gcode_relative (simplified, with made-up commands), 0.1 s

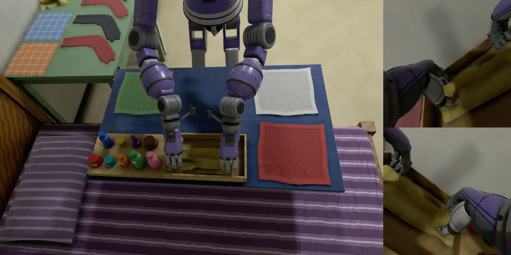R 653 -99 32, 15 1 -99, 99 5 15, 46, tips 15 16 124, 21 78 125, 4 78 125, -13 78 122. L 664 84 31, 15 0 -99, -99 5 -15, 41, tips 15 -19 124, 21 -74 126, 4 -75 125, -13 -75 122. Base. Camera 1073 119 992, -50 -16 -85, -9 99 -13

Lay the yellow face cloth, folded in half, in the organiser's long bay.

T1 G91 G1 X0.0 Y0.0 Z1.0 A0.0 B0.0 C0.0 S48.8
T2 G91 G1 X0.0 Y-0.1 Z1.0 A0.0 B0.0 C0.0 S46.4
